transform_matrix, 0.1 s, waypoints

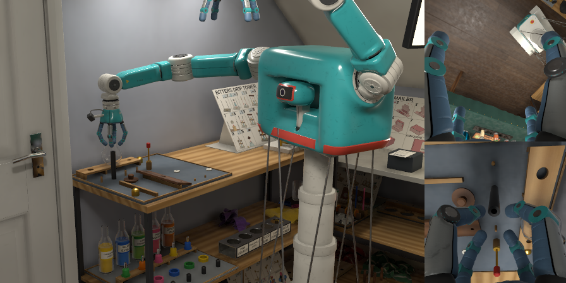R 522 -521 1006, -1 0 -100, -50 -87 0, 36, tips 0 -25 123, 25 0 123, 0 25 123, -25 0 123. L 503 240 1466, 0 0 -100, 0 -100 0, 126, tips 0 73 123, 73 0 123, 0 -73 123, -73 0 123. Base. Camera 1213 1365 1493, -49 -84 -24, -86 51 0
right matrix: 0.867 -0.499 -0.006 0.522 -0.499 -0.867 -0.002 -0.521 -0.004 0.004 -1.000 1.006; gripper: 0.036; thumb: 0.000 -0.025 0.123; index: 0.025 0.000 0.123; middle: 0.000 0.025 0.123; ring: -0.025 0.000 0.123
left matrix: 1.000 0.002 0.000 0.503 0.002 -1.000 -0.001 0.240 0.000 0.001 -1.000 1.466; gripper: 0.126; thumb: 0.000 0.073 0.123; index: 0.073 0.000 0.123; middle: 0.000 -0.073 0.123; ring: -0.073 0.000 0.123
base: 0.000 0.000 0.000

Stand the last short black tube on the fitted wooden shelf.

right matrix: 0.867 -0.498 -0.004 0.522 -0.498 -0.867 -0.001 -0.521 -0.003 0.003 -1.000 1.006
left matrix: 1.000 0.001 0.000 0.504 0.001 -1.000 -0.001 0.241 0.000 0.001 -1.000 1.466
